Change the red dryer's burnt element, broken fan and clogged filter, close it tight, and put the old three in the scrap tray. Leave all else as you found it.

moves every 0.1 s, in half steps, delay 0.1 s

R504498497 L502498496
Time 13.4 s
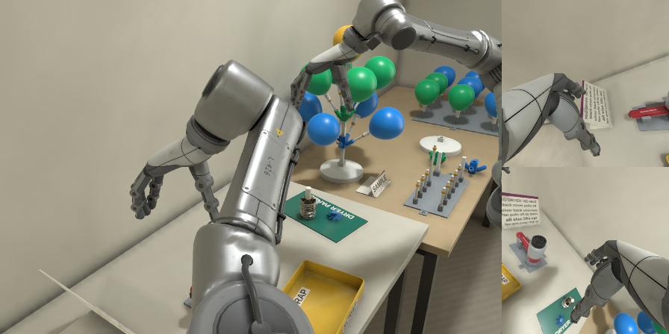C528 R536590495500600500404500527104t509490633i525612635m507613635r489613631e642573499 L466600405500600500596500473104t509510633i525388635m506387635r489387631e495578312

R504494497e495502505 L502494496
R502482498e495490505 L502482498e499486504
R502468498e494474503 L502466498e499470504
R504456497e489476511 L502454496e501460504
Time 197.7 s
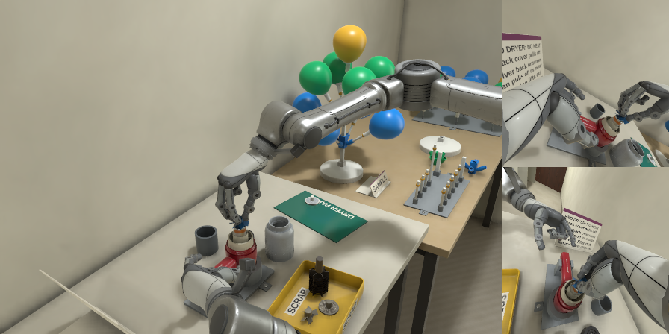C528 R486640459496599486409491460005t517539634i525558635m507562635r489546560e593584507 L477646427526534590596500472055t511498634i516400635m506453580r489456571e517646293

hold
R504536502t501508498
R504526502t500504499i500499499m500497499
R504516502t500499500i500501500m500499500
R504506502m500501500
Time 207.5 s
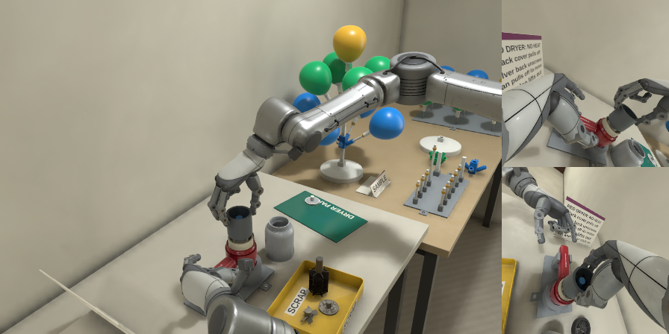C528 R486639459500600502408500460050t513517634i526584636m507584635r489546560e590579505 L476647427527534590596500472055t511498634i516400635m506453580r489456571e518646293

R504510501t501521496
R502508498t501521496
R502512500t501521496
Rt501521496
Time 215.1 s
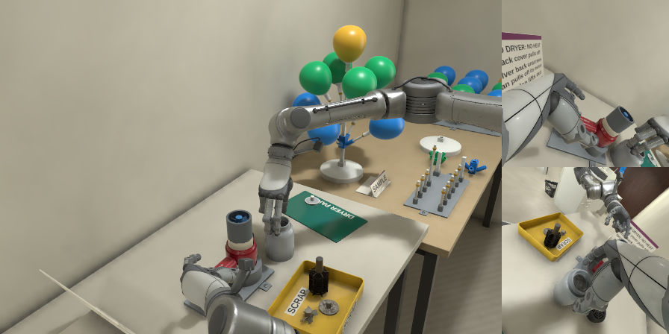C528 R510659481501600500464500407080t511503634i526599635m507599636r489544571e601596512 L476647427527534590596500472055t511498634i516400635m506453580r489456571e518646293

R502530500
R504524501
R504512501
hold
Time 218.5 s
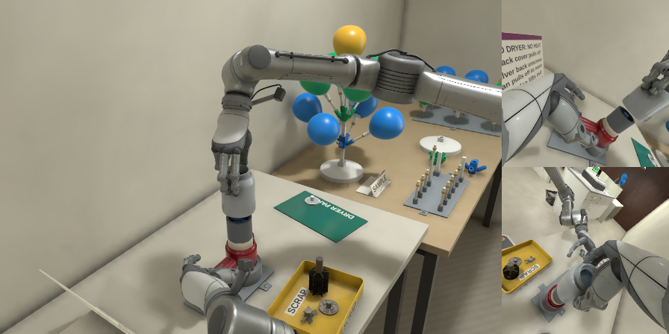C528 R486619459500600500470500405067t512509634i526592635m507593635r489547560e577575492 L476647427527534590596500472055t511498634i516400635m506453580r489456571e518646293

Rt500521498e495498495
R504498499t500521498
Rt500521498
Rt500521498
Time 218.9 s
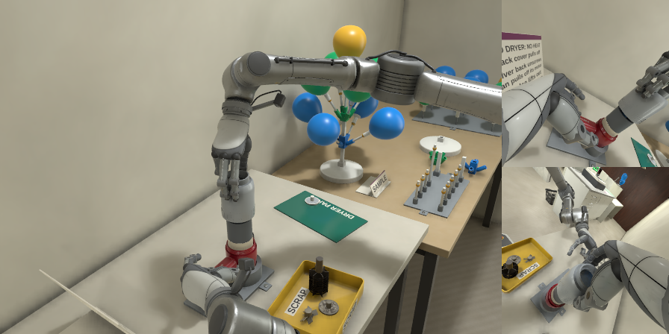C528 R486620459500600500470500405067t512509634i526592635m507593635r489547560e577575492 L476647427527534590596500472055t511498634i516400635m506453580r489456571e518646293

Rt500521498
Rt500521498
Rt500521498m499489499
R502506500500500498500t500521498
R502522498501500496500t500521498
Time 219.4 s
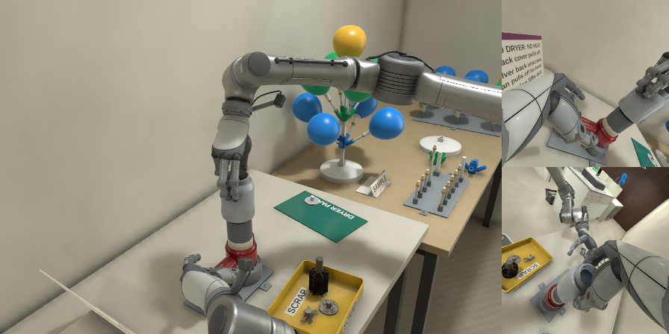C528 R486620460500600500470500405067t512509634i526592635m507593635r489547560e577575492 L476647427527534590596500472055t511498634i516400635m506453580r489456571e518646293

R502540498501500496500t500521498
R502554500t500521498
R504556501t500521498
R506554501t500521498
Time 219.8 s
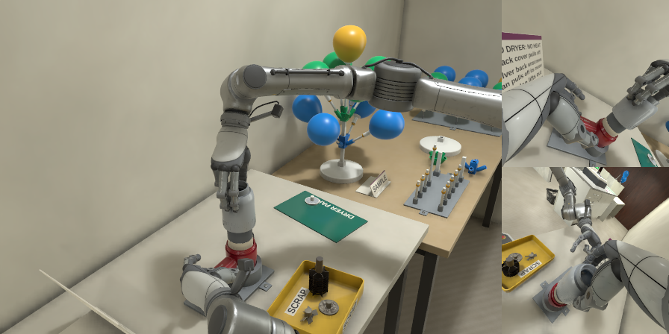C528 R486630459503600500470501405067t512509634i526592635m506593635r489547560e576581491 L476647427527534590596500472055t511498634i516400635m506453580r489456571e518646293

R504542501t500521498
R504524499t500521498
R504512499t500521498
R504508501t500521498
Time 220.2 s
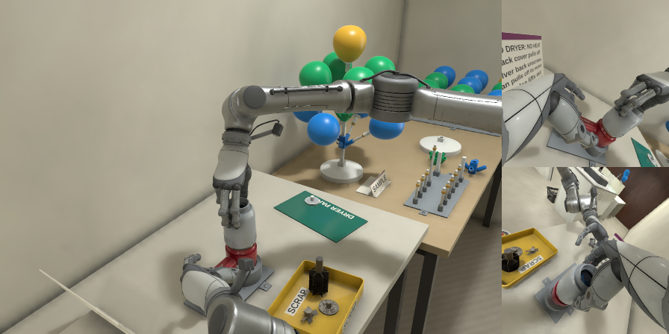C528 R486638459502600500470501405067t512509634i526592635m506593635r489547560e576585491 L476647427527534590596500472055t511498634i516400635m506453580r489456571e518646293

R504510501t499521498
R504510501t499521498
R504508501t499521498
Rt499521498
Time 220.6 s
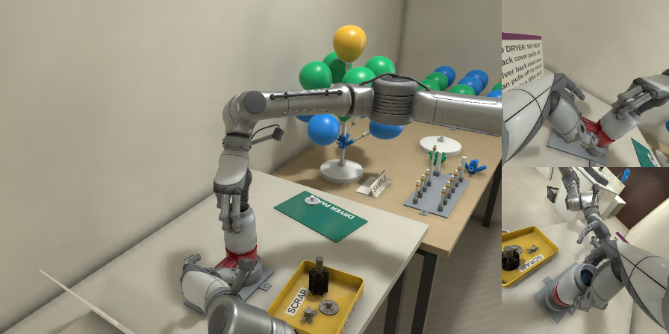C528 R486641459502600500470501405067t512509634i526592635m506593635r489547560e576587491 L476647427527534590596500472055t511498634i516400635m506453580r489456571e518646293

Rt499521498
Rt499521498m500489499
Rt499521498
R502502500500522500500t499521498e514492516
R502504500502564500500t499521498
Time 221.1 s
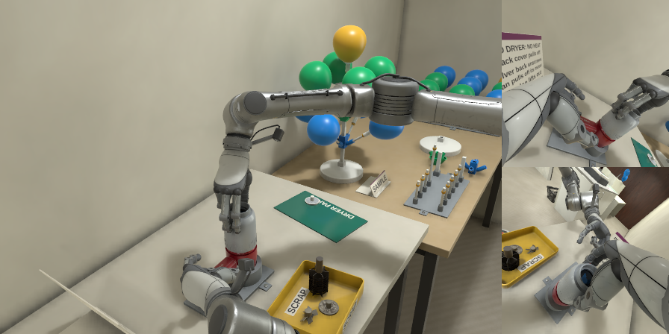C528 R486641459502600500470501405067t512509634i526592635m507593635r489547560e576587491 L476647427527534590596500472055t511498634i516400635m506453580r489456571e518646293

R504504501502588500500t499522498
R506504501502592500500t499522498e547442542
R504504501502588500500t499522498
R504504499502582500500t499521498e514434504
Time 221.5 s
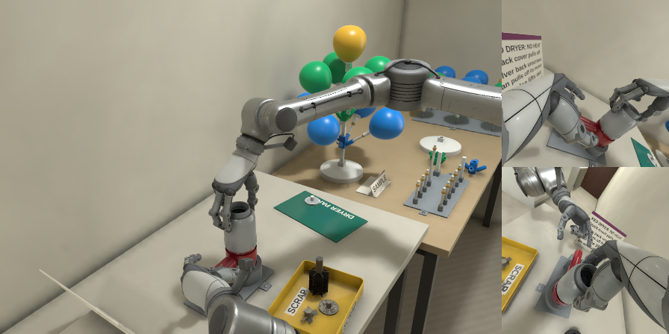C528 R486641459503600500424502435067t512509634i526592635m507592635r489547560e586578501 L476646427526534590596500472055t511498634i516400635m506453580r489456571e518646293

R504504499502580500500t499522498
R504504499502584500500t499522498
R502504498502594500500t499522498e478504481
R502504500502600500500t499522498
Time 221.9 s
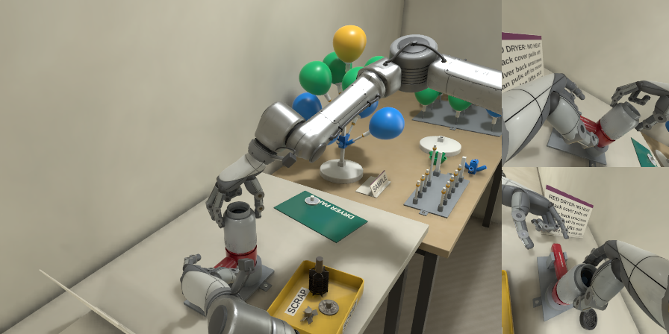C528 R486641459503600500400502490067t512509634i526592635m507592635r489547560e588569502 L476647427527534590596500472055t511498634i516400635m506453580r489456571e518646293

R502504498504602499500t499522498e448504449
R500504498504604499500t499522498
R500504500504604499500t498522498e433506423
R500504500504604499500t498522498
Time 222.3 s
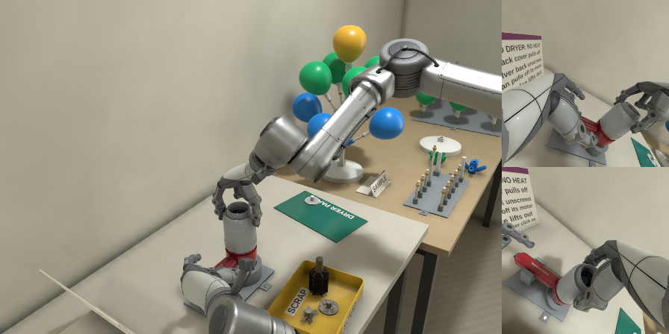C528 R486641459502600499427502568067t512509634i526592635m507592635r489547560e576570489 L476647427527534590596500472055t511498634i516400635m506453580r489456571e518646293

R502504500504604499500t498522498e437512409
R502504500504602499500t498522498
R502504500504602499500t498522498
R502504500502580498500t498522498e457524414
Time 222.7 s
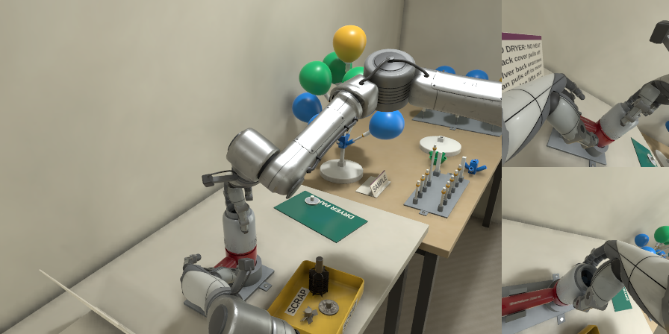C528 R485641459502600500485501599067t512509634i526592635m507592636r489547560e566572476 L476647427526534590596500472055t511498634i516400635m506453580r489456571e518646293

R502504498502540498500t498522498
R504504499502512500500t498522498
R504504501t498521497
Rt498522497m501490498
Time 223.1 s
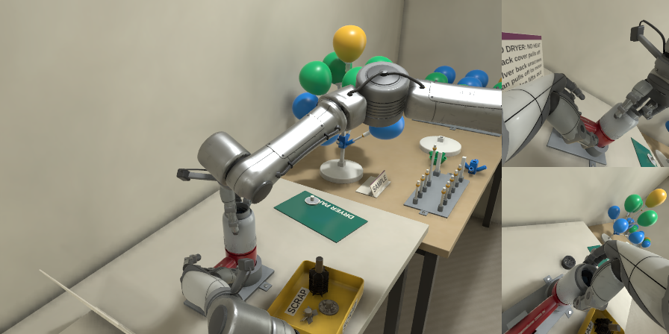C528 R485641459502600500521500598067t512509634i526592636m507592636r489547560e561574466 L476647427527534590596500472055t511498634i516400635m506453580r489456571e518646293

Rt498522497
R502498500t498521498
Rt498521498
Rt497521498
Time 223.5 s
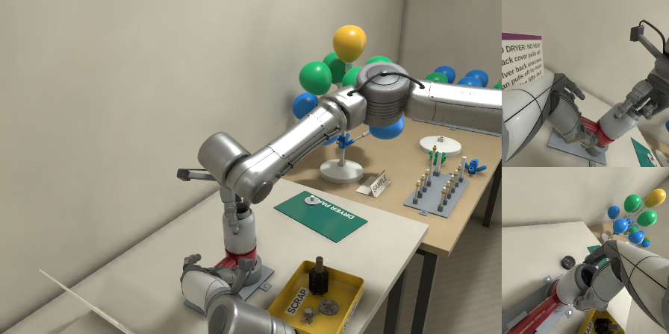C528 R485641459502600500521500598067t512509634i526592636m507593635r489547560e561574465 L476647427527534590596500472055t511498634i516400635m506453580r489456571e518646293

Rt497521498
Rt497521498
R504498501t497521498
Rt497521498
Rt497521498
Rt497521498
Rt498513500i500494500m500494500
R502502500t500502500i500499500m500499500
R502504500500498500500t500499500i500501500m500501500
hold
Ri500501500m500501500
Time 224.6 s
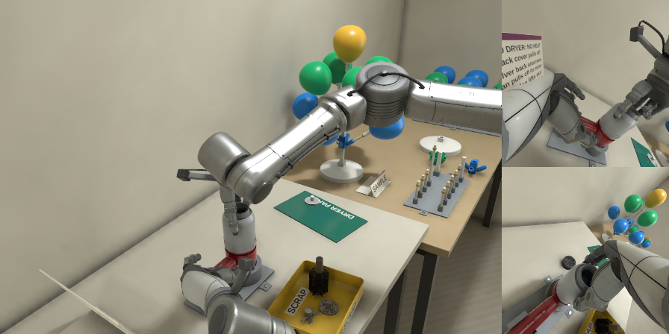C528 R485641459502600500521500598070t512507634i526593636m507594636r489547560e561574466 L476646427526534590596500472055t511498634i516400635m506453580r489456571e518646293

R504500501500498500500t500499500i500501500m500501500
R504498501500482500500t499497500i500504500m500504500
R504498502498440500500t499494500i500506500m500506500r500498504
R506498503498404502500t499496500r500499505e544474584
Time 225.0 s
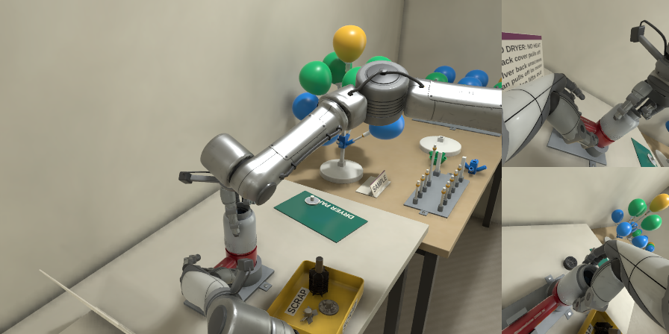C528 R485642459503600500501500600077t511504634i526597636m507598636r489546561e564573471 L476647427527534590596500472055t511498634i516400635m506453580r489456571e518646293

R508496501498392502500m500502500r500499506
R508496499496390501500r500499506
R506498499496388501500e565494587
R504498501496388501500t500501500r500498504
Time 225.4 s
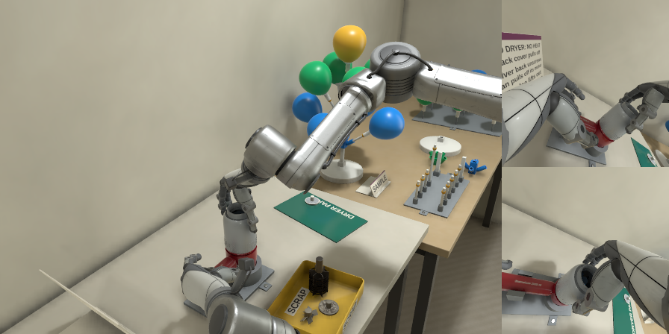C528 R486642459502600501428501569082t511502634i526600636m507600636r489545569e576568490 L476647427527534590596500472055t511498634i516400635m506453580r489456571e518646293

R506498501496388501500e562504568
R506496503496392501500
R506494503496402501500e533486528
R504496501496412501500e515476508
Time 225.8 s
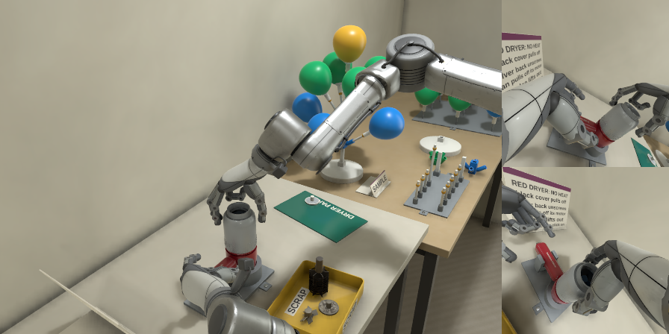C528 R486642460503600501400503497081t511502634i526600636m507600636r489543571e587567501 L476647427526534590596500472055t511498634i516400635m506453580r489456571e518646293

R500494500498420502500
R500494502498424504500
R500494502498426502500e493574507
R502496502498418500500e480620497
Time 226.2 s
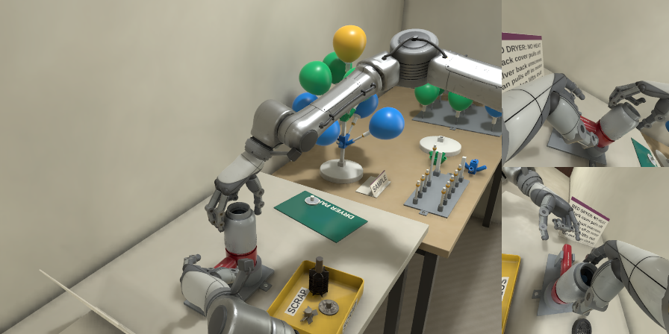C528 R486641460501600501414501449081t511502634i526600636m507600636r489543571e587566501 L476647427526534590596500472055t511498634i516400635m506453580r489456571e518646293

R504500502498408500500
R504500501498400500500
R502496498500392500500
R505496495500412500500
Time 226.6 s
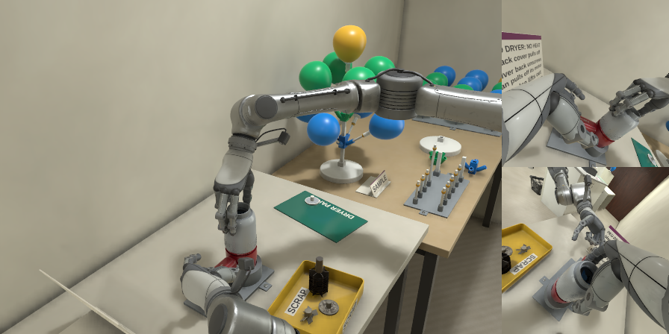C528 R486641460499600500477500403081t511502634i526600636m507600636r489543571e575586491 L476647427526534590596500472055t511498634i516400635m506453580r489456571e518646293

R507498495500456498500
hold
hold
hold
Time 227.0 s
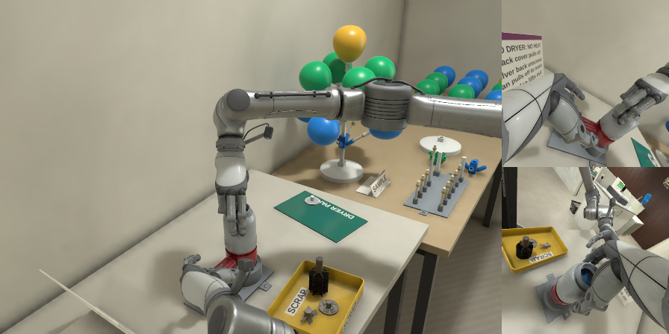C528 R486641460499600500496500400081t511502634i526600636m507600636r489543571e570587484 L476647427527534590596500472055t511498634i516400635m506453580r489456571e518646293

hold
hold
R504498497500500500500
hold
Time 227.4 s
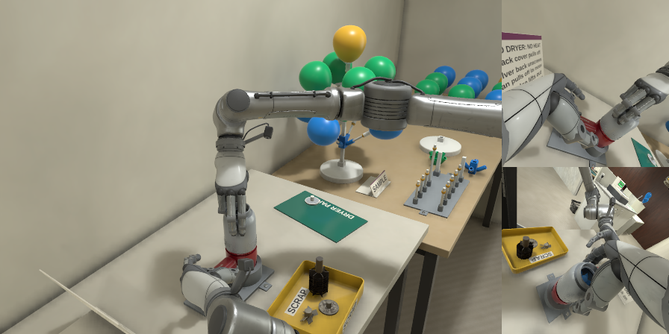C528 R486641459500600500496500400081t511502634i526600636m507600636r489543571e570586483 L476647427527534590596500472055t511498634i516400635m506453580r489456571e518646293

R504498499
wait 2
Rt500503500i500499500m499499500
Rt501506501i500495500m499495500
R504498501500502500500t501509501i500492500m500492500
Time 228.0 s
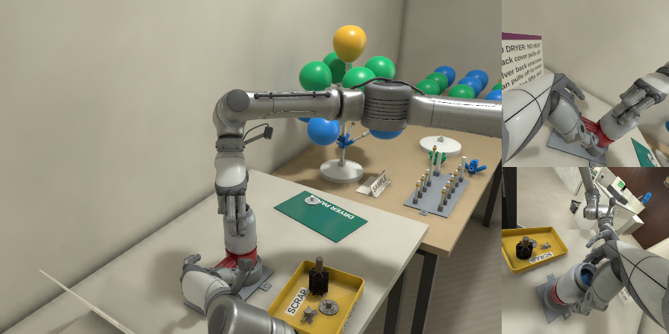C528 R486641459500600500496500400079t511504634i526599636m507600636r489543571e570587483 L476647427527534590596500472055t511498634i516400635m506453580r489456571e518646293

Rt502511500i500490500m500490500
Rt502509500i499500500m500489500
R506498501500510500500t500504500i499497500m500498499
R504498502502548500500t500512500i499493500m500495499r500500497e541494556
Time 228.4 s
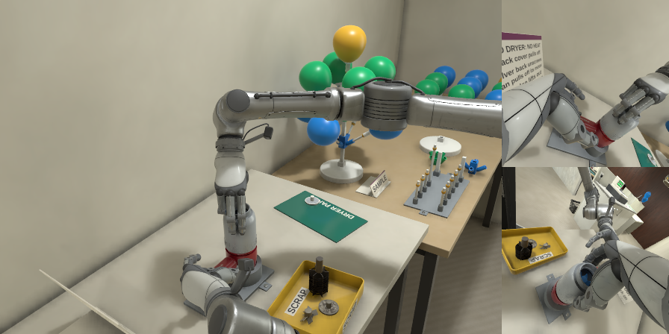C528 R486641459500600500495500400068t512509634i526595635m507593636r489543571e571587484 L476647427527534590596500472055t511498634i516400635m506453580r489456571e518646293

R504498502502588500500t501519498i499489500m500492498
R508498501500602502500t501519498i499490500r500500497
R506498499498602504500t501520498i499488500m500489499r500500497e559432558
R504498497498592504500t501520498r500500497e532388520
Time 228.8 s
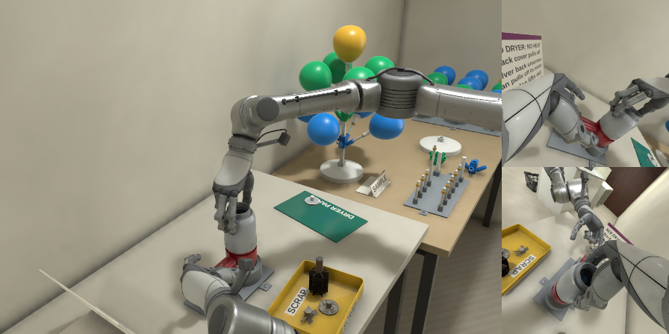C528 R486641460501600502445502416067t512510634i526594635m507593635r489543568e582583498 L476647427527534590596500472055t511498634i516400635m506453580r489456571e518646293

R504498497500578502500t501520498r500500497e515388494
R506498499500570502500t501520498r500501497
R506498499500572502500t501521498r500501497
R506498499500576502500t501521498r500501497
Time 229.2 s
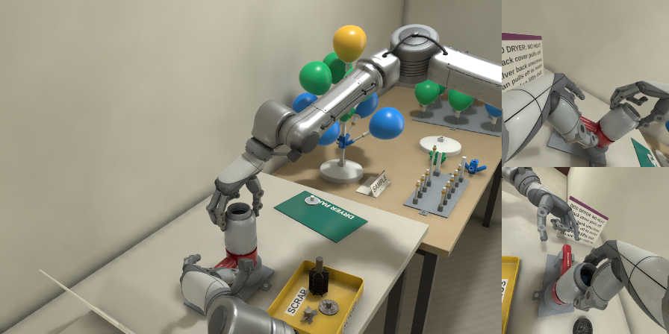C528 R486641459501600501407501463067t512510634i526593636m507592636r489543564e587562500 L476647427527534590596500472055t511498634i516400635m506453580r489456571e518646293

R502498500500578502500t501521498r500501498e485512490
R502498498500590502500t501521498m499490498r500501498
R500498498500602500500t501521498r500501499e455504456
R500498498500610500500t501521498r500502499
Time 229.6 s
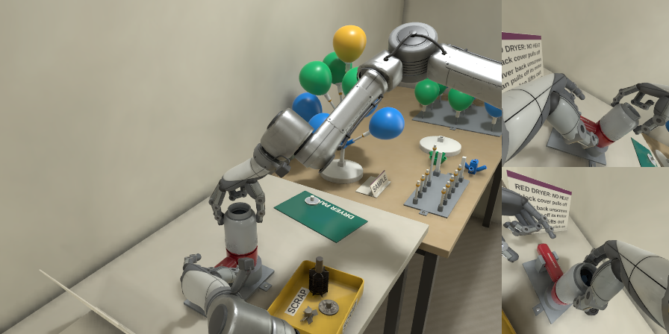C528 R487642459500600500405500532066t512510634i526593636m507592635r489545561e582562495 L476647427527534590596500472055t511498634i516400635m506453580r489456571e518646293

R500498498502612500500t501521498i499490499e434504421
R500498498502612500500t501521498
R502498498502610498500t501521498m500491499e433520407
R502498498502610498500t501521498
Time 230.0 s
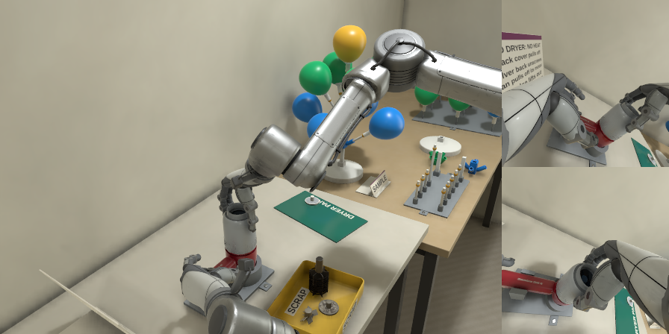C528 R486642459499600499459501591066t512509634i526593635m506592635r489547560e569564479 L476647427526534590596500472055t511498634i516400635m506453580r489456571e518646293

R502498498502608498500t501521498e444536400
R504498499500574498500t501521498
R504498499502532498500t501521498
Rt501521498
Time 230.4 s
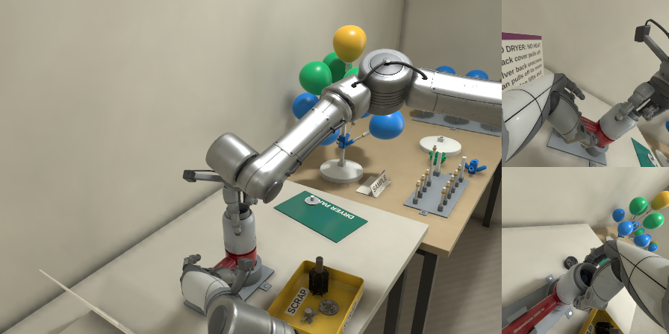C528 R486642459500600500518500598067t512510634i526593635m507592635r489547560e562569467 L476647427527534590596500472055t511498634i516400635m506453580r489456571e518646293

R504498499500500500500t501521498
Rt501521498
Rt500521498
Rt500515499i499493500m500493499
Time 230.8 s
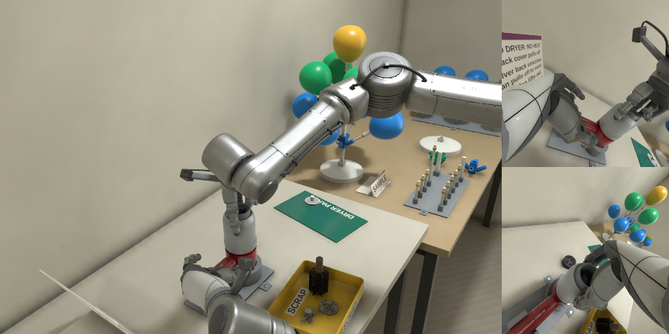C528 R486642459500600500521500598067t512510634i526593635m506592636r489547560e562569466 L476647427527534590596500472055t511498634i516400635m506453580r489456571e518646293

Rt500504500i500498500m500498500
Rt500499500i500501500m500501500
R504496501500498500500
Rt500499500m500501500
Rt500499500i500501500
R504498501500488500500t500497500i500503500m500503500
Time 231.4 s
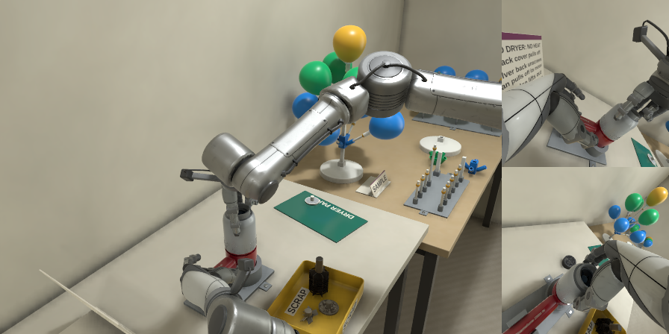C528 R486642459500600500520500598070t512508634i526595635m506594636r489547560e562569466 L476647427527534590596500472055t511498634i516400635m506453580r489456571e518646293

R504498501500448500500t499494500i500506500m500506500r500498504
R504498502500410502500t499495500i500504500m500505500r500499505e539470572
R506498503500394502500r500499506
R506498501500390500500r500499506
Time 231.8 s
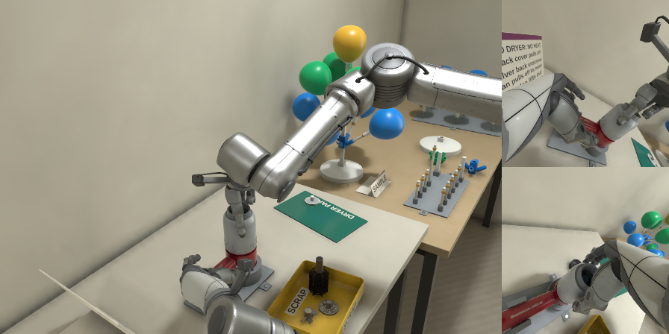C528 R486642459500600500485500599081t511503634i526600635m506599636r489545563e566565474 L476647427527534590596500472055t511498634i516400635m506453580r489456571e518646293

R506500501498388500500r500499505e560494584
R504500501498388500500r500498504
R506498503498388502500t500501500e563502573
R506498503498392502500
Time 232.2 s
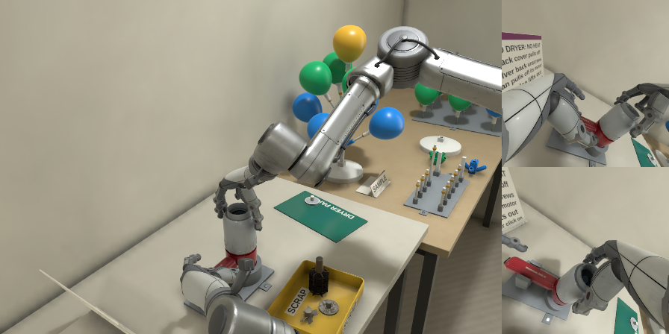C528 R486642459501600501417500556082t511502634i526600635m506600636r489544570e579562491 L476647427527534590596500472055t511498634i516400635m506453580r489456571e518646293

R504496502498404502500
R504498502498416500500e515474506
R501498504498424500500
R500494502498432502500
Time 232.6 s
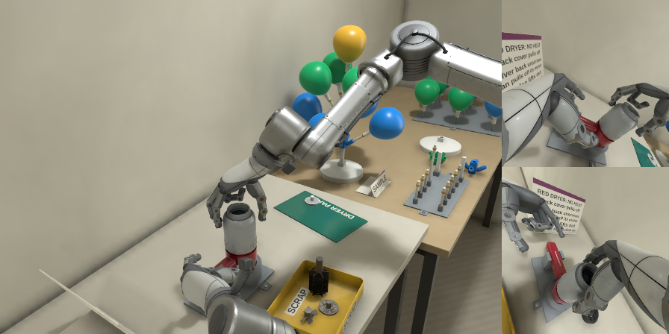C528 R487642459501600501401501487081t511502634i526600635m506600636r489543571e587560499 L476647427527534590596500472055t511498634i516400635m506453580r489456571e518646293

R500496500498436502500e496554514
R502498500498436500500e497602524
R504498502500426500500e484634512
R503498504500412500500e463622477 Le498498502
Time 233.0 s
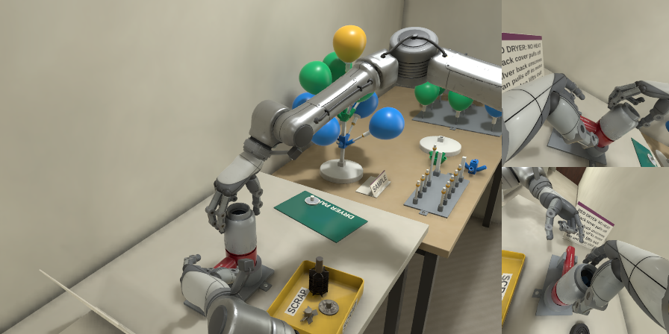C528 R486642459500600501419500442081t511502634i526600635m506600636r489543571e586568500 L476647427526534590596500472055t511498634i516400635m506453580r489456571e518646293

R503500504500402498500
R502500498500396498500
R504500497500412498500
R506500497500454498500
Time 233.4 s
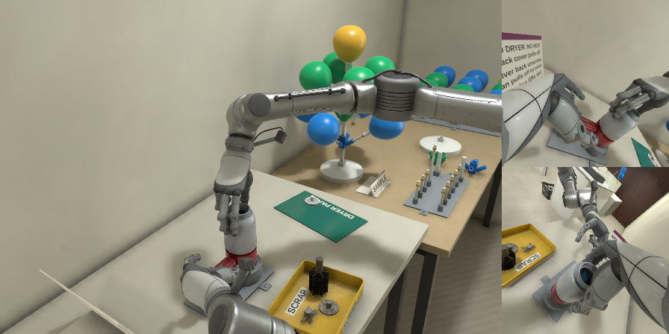C528 R485641459499600500484500401081t511502634i526600635m506600636r489543571e572586486 L476647427526534590596500472055t511498634i516400635m506453580r489456571e518646293

hold
hold
R506496501502500500500
hold
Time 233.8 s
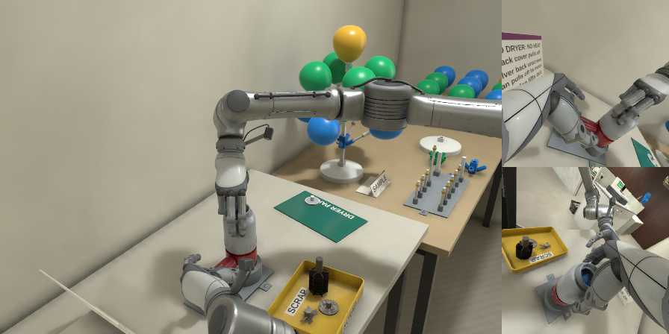C528 R486642460500600500496500400081t511502634i526600635m506600636r489543571e570586483 L476646428527534590596500472055t511498634i516400635m506453580r489456571e518646293

R502498498
Rt500502500i499496500m500497500
Rt501505500i499493500m500494500
R506498501500502500500t501509500i500490500m500491500
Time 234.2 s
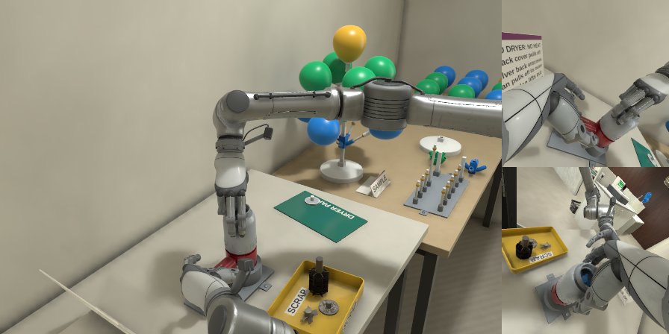C528 R486642459500600500496500400078t511503634i526598635m506598636r489543571e570586483 L476647427526534590596500472055t511498634i516400635m506453580r489456571e518646293

Rt502510500i500489500m500489500
Rt501505500i500499500m500498500
Rt500506500i499497500m500498499
R504498502500522500500t501515500i499494500m500495499r500500497
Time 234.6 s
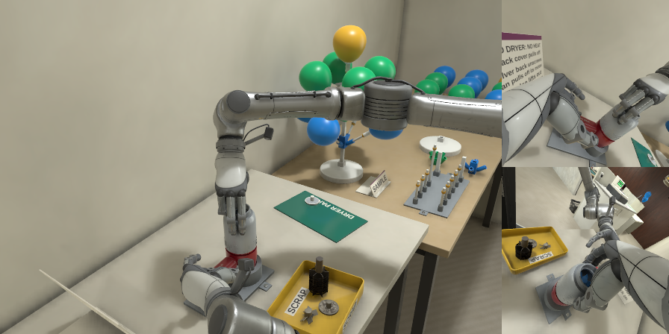C528 R486642459500600500495500400069t512508634i526593635m506593636r489543571e570586483 L476647427527534590596500472055t511498634i516400635m506453580r489456571e518646293

R504498502502566500500t501520499i499489500m500490498e553492571 Le498500502
R506498503502596502500t501520499r500500497
R508498501500604502500t501520498i499488499m500489498r500500497e571456576
R504498497498598504500t501520498r500500497e547410540
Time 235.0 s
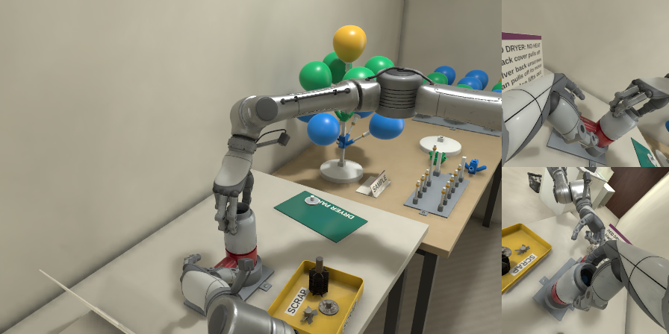C528 R486642460501600502439502421067t512510634i526592635m507593635r489543567e583581499 L476647427527534590596500472055t511498634i516400635m506453580r489456571e518646293

R502498496498582504500t501520498r500500497e522378503
R504498499498568502500t501521498i499489500r500501497e503378474
R506498501500562502500t501522498r500501497e498414471
R506498499500564502500t501521498r500501497
